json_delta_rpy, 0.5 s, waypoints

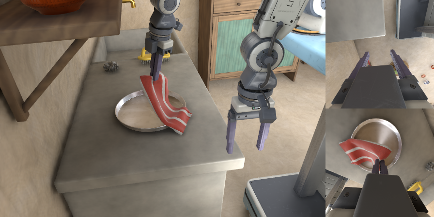R 788 -170 145, 18 -14 -97, 57 -79 22, 3. L 599 137 83, 0 0 -100, -100 3 0, 64. Camera 828 560 511, -7 -82 -56, -99 12 -6

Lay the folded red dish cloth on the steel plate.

{"right": {"position": {"x": 55.8, "y": -40.5, "z": -70.5}, "rotation": {"roll": -2.7, "pitch": 1.4, "yaw": 13.3}}, "left": {"position": {"x": 0.0, "y": 0.0, "z": -0.1}}}
